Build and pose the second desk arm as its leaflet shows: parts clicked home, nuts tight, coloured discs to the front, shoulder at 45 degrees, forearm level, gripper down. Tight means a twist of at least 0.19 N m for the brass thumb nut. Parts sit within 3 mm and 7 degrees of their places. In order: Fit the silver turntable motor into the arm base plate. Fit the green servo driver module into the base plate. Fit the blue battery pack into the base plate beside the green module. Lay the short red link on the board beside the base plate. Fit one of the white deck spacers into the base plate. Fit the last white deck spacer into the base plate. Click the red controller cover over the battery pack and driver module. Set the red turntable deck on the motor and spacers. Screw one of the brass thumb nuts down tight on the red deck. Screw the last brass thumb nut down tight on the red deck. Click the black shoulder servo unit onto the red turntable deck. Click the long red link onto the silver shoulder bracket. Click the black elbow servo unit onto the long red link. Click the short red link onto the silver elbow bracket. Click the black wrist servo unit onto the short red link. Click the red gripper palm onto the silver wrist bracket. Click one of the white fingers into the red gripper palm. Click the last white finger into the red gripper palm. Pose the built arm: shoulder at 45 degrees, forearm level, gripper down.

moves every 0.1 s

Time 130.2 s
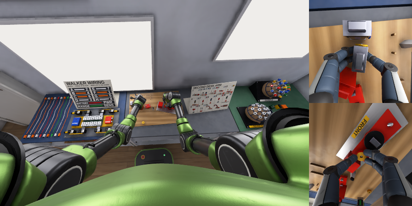C561 R527720375499600500553500415015t500484645i512515646m488517646e550650275 L453732380466594503510500600013t500515644i512485646m488485646e453643283

Lt500473487i500528485m500528484
hold
Rt500502500i500499500m500499500
Rt500501500i500499500m500499500
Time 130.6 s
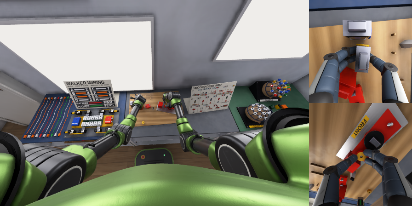C561 R527720375499600500553500415015t500484645i512516646m488517646e550650275 L453732380466594503510500600013t500516645i512486646m488486645e453643283

R500499499500495500500t500499500i500501500m500501500 Lt500471485i500526487m500526486
R500499499500484500500t500497500i500503500m500503500
R500499499500469500500t500496500i500504500m500504500
R500499499500452500500t500494500i500506500m500506500
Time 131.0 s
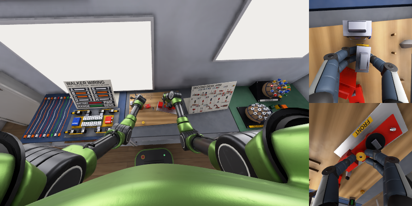C561 R527720374500600500570500428022t500480645i512519646m488520646e550650276 L453732380466594503510500600013t500516645i512486646m488486645e453643283

R500498499500439500500t500494500m500503500
R500498500501431501500t500496500m500502500
R499498500501427501500
R499498500500426502500
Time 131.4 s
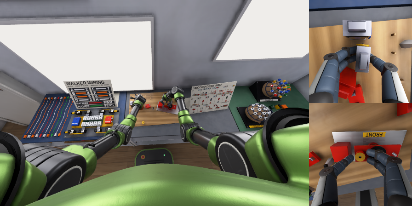C561 R527720374501600500600499495030t500475645i512522646m488522646e551646287 L452732380466594503510500600013t500516645i512486646m488486645e453643283

R499497499500426501500
R499497499499427501500
R499497499499427500500
R499498498499427500500
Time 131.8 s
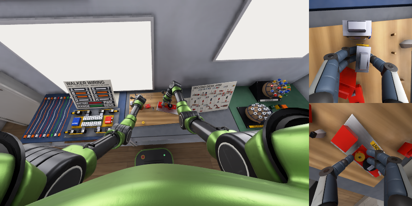C561 R527720374500600501572499570030t500475645i512522646m488523646e549638302 L452732379466594503510500600013t500516645i512486646m488486645e453643283

R499498498499426500500
R500498497499426500500
R500497498499426499500
R500497497499427499500
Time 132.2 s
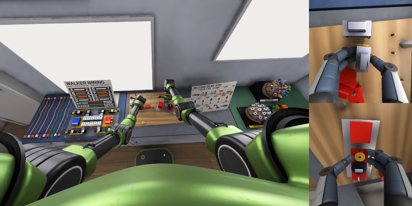C561 R527720374499600501498499600030t500475645i512522646m488523646e543630312 L453732379466594503510500600013t500516645i512486646m488486645e453643283

R500497498500427498500
R501498498500427498500
R501498499500426498500
R501499498500426498500 Lt500470484
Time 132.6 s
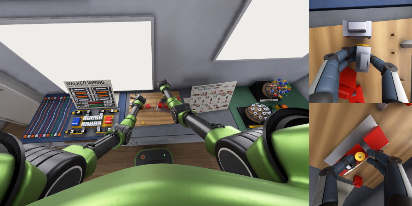C561 R527720374498600500426498567030t500475645i512522646m488523646e538631309 L453732379466594503510500600013t500516645i512486646m488486645e453643283

R501498499501426499500
R501499499501426499500
R501498499501426499500
R501499499502426498500
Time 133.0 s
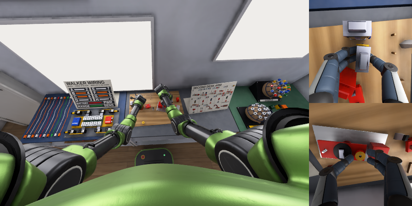C561 R527720374498600499400498492030t500475645i512522646m488523646e538640296 L453732379466594503510500600013t500516645i512486646m488486645e453643283

R501498499502426499500
R500499499502426499500
R500498499502427499500
R500499500503428500500
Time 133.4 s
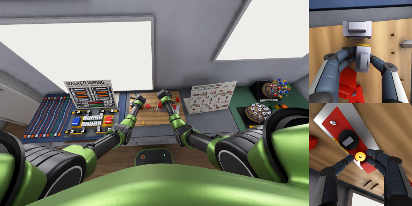C561 R527720374500600498438498422030t500475645i512522646m488523646e543647282 L453732380466594503510500600013t500516645i512486646m488486645e453643283

R500498501503433500500
R501498501503443501500
R500498501503457501500
R501500501502474501500
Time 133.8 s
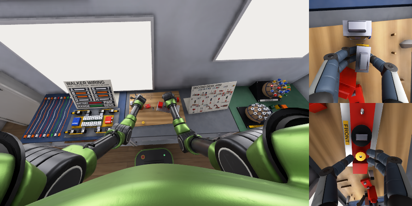C561 R527720374500600499494499400030t500475645i512522646m488523646e547650275 L452732380466594503510500600013t500516645i512486646m488486645e453643283

hold
Lt500470483i500525487m500525487
hold
hold
hold
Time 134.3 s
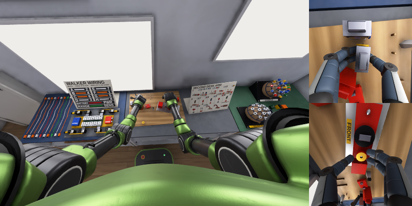C561 R527720375500600500501500400030t500475645i512522646m488523646e548650274 L453732380466594503510500600013t500516645i512486646m488486645e453643283

R499500499t500505500i500496500m500496500
hold
Rt500505500i500496500m500496500
Rt500505500i500496500m500495500
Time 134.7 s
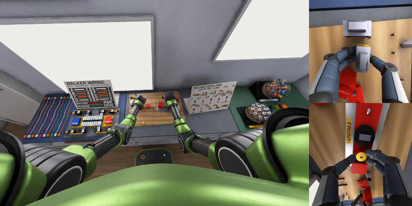C561 R527720375499600500501500400021t500481645i512519646m488519646e548650274 L453732380466594503510500600013t500516645i512486646m488486645e453643283

Rt500505500i500496500
R500499498501502500500t500502500i500496500m500501500
R500499499501512500500t500502499i500499500m500498499
R500499498500524500500t500507497i500496498m500494498
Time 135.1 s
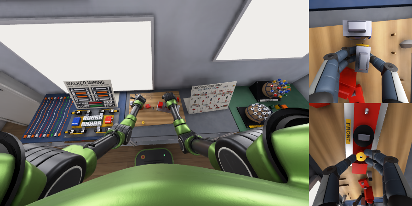C561 R527720374499600500494500400018t500482646i512517647m488518646e548650274 L452732380466594503510500600013t500516645i512486646m488486645e453643283

R500499499500541500500t500510496i500495498m500492498
R500499498500555500500t500506498i500497499m500496499
R500499498500565499500t500508498i500496499m500496499
R500499499500571499500t500509497i500495499m500496499
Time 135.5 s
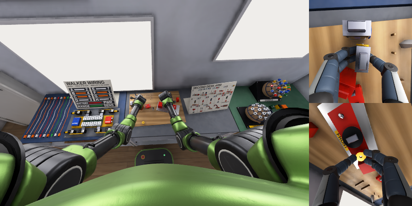C561 R527720374499600500439499420016t500482645i512515646m488515646e545649278 L452732379466594503510500600013t500516645i512486646m488486645e453643283

R500499499500573499500t500511496i500495498m500495498
R500499499500574499500t500512495i500494498m500494498
R500499499500574499500t500513495i500493497m500493498
R499499498499574499500
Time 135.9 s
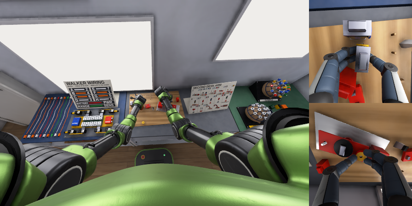C561 R527720374498600501401499490014t500483645i512515646m488514646e539643291 L452732380466594503510500600013t500516645i512486646m488486645e453643283

R499499499499574499500m500494498
R499499499499573499500
R499499499499573500500
R499499499499574501500
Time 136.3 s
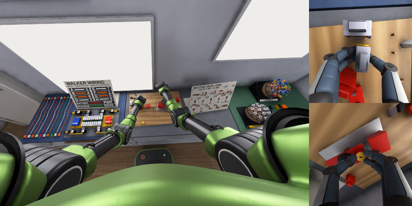C560 R527721374500600502424499565014t500483645i512515645m488514646e537634306 L452732380466594503510500600013t500516645i512486646m488486645e453643284

R499499499499574501500
R499499499498574501500
R499499500499574501500
R499499500499574502500
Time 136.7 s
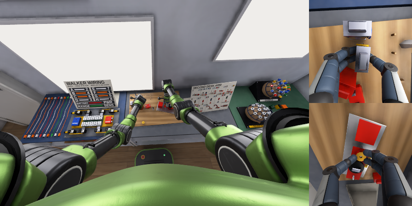C560 R527721374501600501496499600014t500483645i512515645m488514646e540628314 L453732380466594503510500600013t500516645i512486646m488486645e453643284

R499499500500574502500
R499499500500574502500
R499499500500574502500
R499499500500574502500
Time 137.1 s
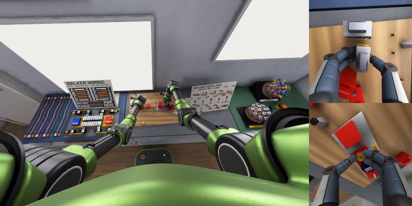C560 R527721374502600500570499572014t500483645i512515645m488514646e547635307 L453732380466594503510500600013t500516645i512486646m488486645e453643283

R499499500501574502500
R500499500501574502500
R500499500501575502500
R500499500501575502500
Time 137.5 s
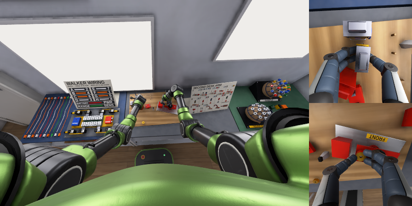C561 R527721374502600499600498498014t500483645i512515645m488514646e550644292 L453732380466594503510500600013t500516645i512486646m488486645e453643283

R500499500502575502500
R500499500502573501500
R500499500502563501500
R500499500502551501500
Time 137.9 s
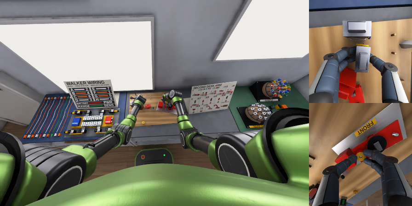C561 R527720374501600499570498429014t500484645i512515645m488514646e550649279 L453732380466594503510500600013t500516645i512486646m488486645e453643283

R500499500503533501500 Lt500469483i500525488m500525488
R500499500502518501500
Rt500509497i500495499m500496499
Rt500503500i500498500m500499500
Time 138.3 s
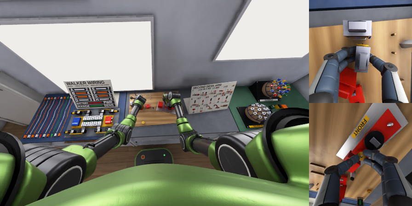C560 R527720375499600500553501415007t500490643i512514645m488514646e550650275 L452732380466594503510500600013t500516645i512486646m488486645e453643284

R500502499
Rt500499501m500498500
R500502499t500498500i500499499m500499499
Rt500493502i500503500m500502500
R500501499500495499500t500488503i500507501m500507501
R500500499500484499500t500486503i500509501m500508501
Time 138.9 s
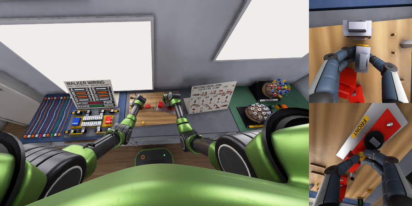C560 R527720375500600500554500416011t500489643i512517646m488516646e550650275 L452732380466594503510500600013t500516645i512486646m488486645e453643284

R500500499500469500500t500485503m500507501
R500500499500451500500t500491501
R500498500500438500500t500498500i500501500
R499498500501431501500
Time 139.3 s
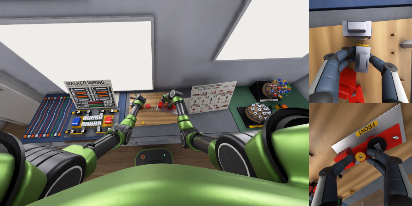C561 R527720374501600500585499448032t500474645i512523646m488523647e551648280 L453732380466594503510500600013t500516645i512486646m488486645e453643283

R499498500500428501500
R499498500500427501500t500501500
R499498500500426501500
R499497499499426501500
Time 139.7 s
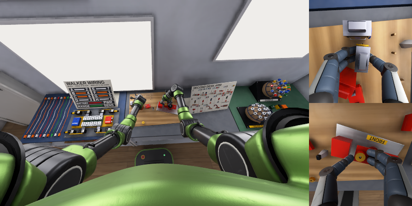C561 R527721374501600501597499525030t500476645i512523646m488523647e550643294 L452732379466594503510500600013t500516645i512486646m488486645e453643283

R499497498499426501500
R499497498498427500500
R500498497498427499500
R500497497499427499500
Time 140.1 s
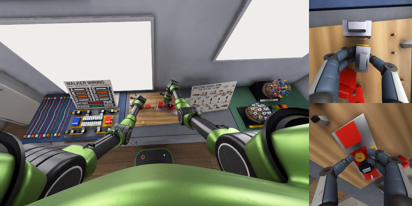C561 R527720374500600502548499588030t500476645i512523646m488523647e546633308 L452732379466594503510500600013t500516645i512486646m488486645e453643283

R500497497499426499500
R500497498499426499500
R500498498499426498500
R500498498500427498500
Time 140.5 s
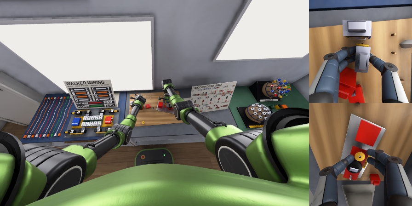C561 R527720374499600501468499595030t500476645i512523646m488523647e540629313 L453732379466594503510500600013t500516645i512486646m488486645e453643283

R500498498500427498500
R501499498500426498500
R501499499500426498500
R501499499501426498500
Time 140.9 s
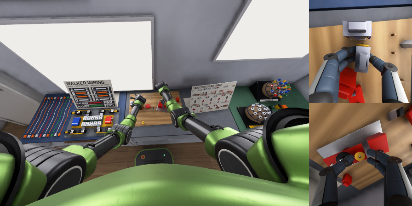C561 R527720374498600500409498542030t500476645i512523646m488523647e537635303 L453732379466594503510500600013t500516645i512486646m488486645e453643283

R501498499501426498500
R501498499501426499500
R501498499502426499500
R501499499502426499500
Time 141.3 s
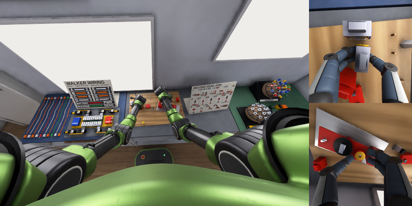C561 R527720374499600499407498462030t500476645i512523646m488523647e540644289 L453732379466594503510500600013t500516645i512486646m488486645e453643283

R501499499502427499500
R501499500502428500500 Lt500469482m500525488
R500498501503433500500
R500498501503443501500
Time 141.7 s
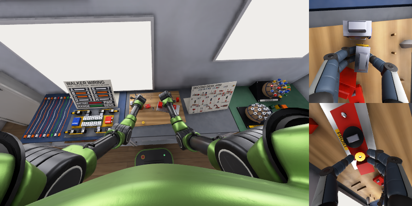C561 R527720374500600498463498407030t500476645i512523646m488523647e546649277 L453732380466594503510500600013t500516645i512486646m488486646e453643283

R500498502503457501500
R501499501502474501500
R500500500
R500501499
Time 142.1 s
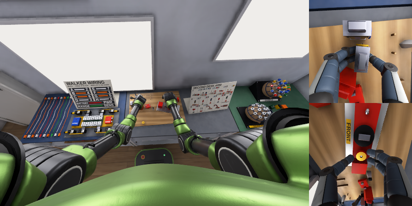C561 R527720375500600500500500400030t500476645i512523646m488523647e548650274 L452732380466594503510500600013t500516645i512486646m488485646e453643283

hold
hold
hold
Rt500505500i500496500m500494500
hold
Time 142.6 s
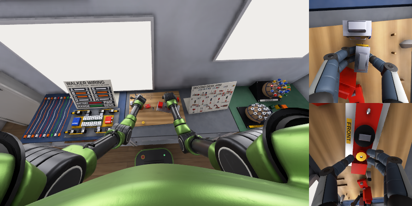C561 R527721375500600500501500400028t500477645i512522646m488522647e548650274 L453732380466594503510500600013t500516645i512486646m488485646e453643283

Rt500505500i500496500m500494499
Rt500505500i500496500m500494499
Rt500505500i500496500m500499500
R500499499501502499500t500499500i500496500
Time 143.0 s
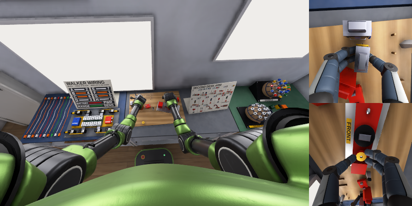C561 R527721375500600500501500400019t500482646i512518646m488518647e548650274 L453732380466594503510500600013t500516645i512486646m488485646e453643283

R500499499501512499500t500499500i500499500
R500500499500524500500t500506498i500497499m500495498
R500500499500541500500t500512496i500494498m500491497
R500500499500555500500t500515494i500491497m500489496
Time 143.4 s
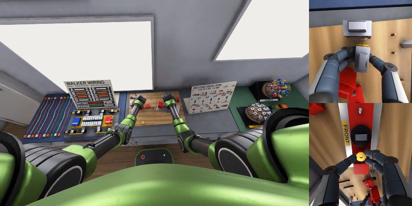C561 R527721375500600500479500402016t500483645i512516646m488516646e547650275 L452732380466594503510500600013t500516645i512486646m488485646e453643283

R500499499500565500500m500491497
R500499499501570500500
R500499498501573499500
R499499498500574499500i500492497
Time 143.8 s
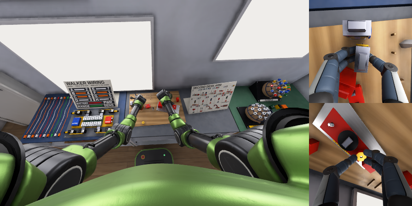C561 R527721374499600500418499442014t500484645i512515646m488515646e542646284 L452732379466594503510500600013t500516645i512486646m488485646e453643283

R499499499500574499500
R499499499499574499500
R499499499499574499500
R499499499499574500500
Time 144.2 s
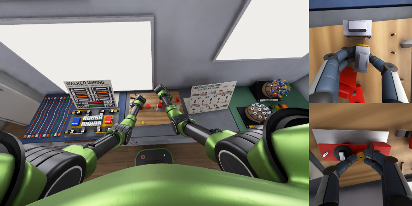C560 R527721374499600501402499520014t500483645i512515646m488515646e537638299 L452732380466594503510500600013t500516645i512486646m488485646e453643284

R499499499499573500500
R499499499499573501500
R499499499499574501500
R499499499499574501500
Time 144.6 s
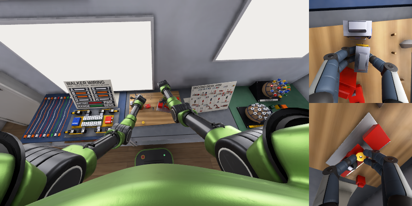C560 R527721374500600502447499585014t500483645i512515646m488514646e538630312 L453732380466594503510500600013t500516645i512486646m488485646e453643284

R499498500499574501500
R499499500499574502500
R499499500500574502500
R499499500500574502500
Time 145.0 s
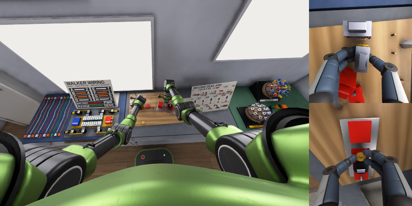C561 R527721374502600501526499596014t500483645i512515646m488514646e544630312 L453732380466594503510500600013t500516645i512486646m488485646e453643283

R499499500500574502500
R499499500501574502500
R499499501501574502500
R500499500501574502500
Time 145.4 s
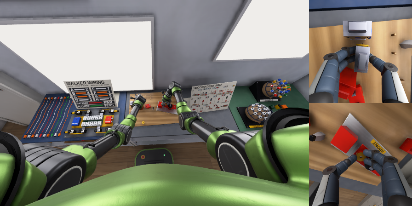C561 R527721374502600500588498547014t500483645i512515646m488514646e549640300 L453732380466594503510500600013t500516645i512486646m488485646e453643283

R500499500501575502500
R500499500502575502500
R500499500502574501500 Lt500469482i500524489
R500499500502573501500
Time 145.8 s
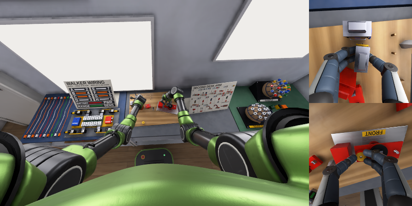C561 R527721374502600499594498467014t500483645i512515646m488514646e551647284 L453732380466594503510500600013t500515645i512486646m488485646e453643283

R500499500502564501500m500494498
R500499500503551502500
R500499500503533501500
hold
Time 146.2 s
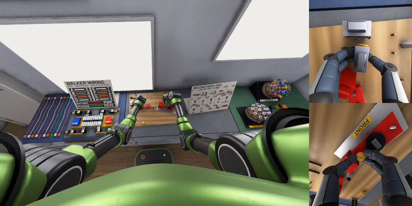C561 R527721374500600499558499419014t500484645i512515646m488515646e550650276 L453732380466594503510500600013t500515645i512485646m488485646e453643283

hold
hold
hold
hold
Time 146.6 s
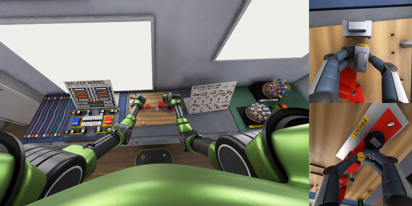C561 R527721375500600501553500415013t500485644i512515646m488516646e550650275 L453732380466594503510500600013t500515645i512485646m488485646e453643283

R500499499t500506498i500495498m500495499
R501498499500499500500t500501500i500499500m500499500
R501498499500489500500t500498500i500501500m500501500
R501498499500476500500t500497500i500503500m500502500
R500499499500458500500t500497500i500504500m500504500
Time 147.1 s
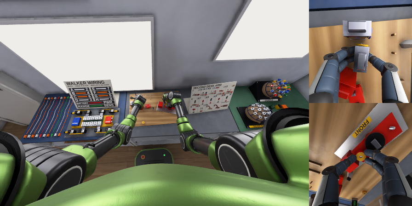C561 R527720374500600500566500424019t500482645i512517646m488517647e550650276 L453732380466594503510500600013t500515645i512485646m488485646e453643283

R500499499500443500500t500495500i500505500m500506500
R499499500500433500500t500495500i500504500
R499498500500429501500t500495500i500503500
R499498500500427501500t500497501
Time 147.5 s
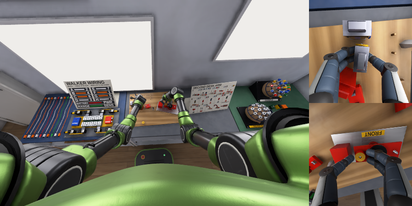C561 R527721374501600501599499487029t500476645i512522646m488522647e551647285 L452732380466594503510500600013t500515645i512485646m488485646e453643283

R499497500499427501500t500499501
R499497499499426501500t500501500i500501500
R499497499499426500500t500501500
R499498498499426500500
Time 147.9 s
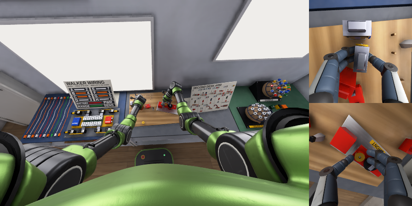C561 R527721374501600502577498563030t500476645i512523646m488523647e549639300 L452732379466594503510500600013t500515645i512485646m488485646e453643283

R499498498499427500500
R499497498498427499500
R499497497498427499500
R500497497499426498500
